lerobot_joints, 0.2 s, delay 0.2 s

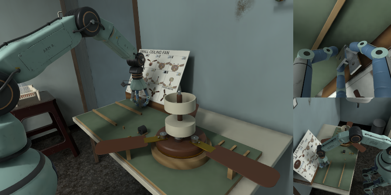R joints -4 50 69 -1 52 11, 598 39 804, -1 0 -100, 99 -12 -1, 33, tips 0 -18 143, 25 11 146, -26 11 146. Torso joints 239. Base. Camera -122 -612 1198, 72 60 -35, 61 -79 -8
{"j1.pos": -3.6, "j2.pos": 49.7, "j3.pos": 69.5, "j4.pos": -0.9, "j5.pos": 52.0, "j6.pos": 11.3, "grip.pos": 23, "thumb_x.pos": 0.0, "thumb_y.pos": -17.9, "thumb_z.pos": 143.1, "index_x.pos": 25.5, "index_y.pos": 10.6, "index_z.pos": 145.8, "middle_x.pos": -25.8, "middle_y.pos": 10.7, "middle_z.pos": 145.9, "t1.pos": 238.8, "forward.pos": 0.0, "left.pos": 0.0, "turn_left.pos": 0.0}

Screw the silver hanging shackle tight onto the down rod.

{"j1.pos": -3.9, "j2.pos": 47.5, "j3.pos": 73.6, "j4.pos": -1.0, "j5.pos": 50.0, "j6.pos": 11.6, "grip.pos": 13, "thumb_x.pos": 0.0, "thumb_y.pos": -18.3, "thumb_z.pos": 143.2, "index_x.pos": 14.4, "index_y.pos": 8.6, "index_z.pos": 142.3, "middle_x.pos": -14.5, "middle_y.pos": 8.5, "middle_z.pos": 142.4, "t1.pos": 238.8, "forward.pos": 0.0, "left.pos": 0.0, "turn_left.pos": 0.0}
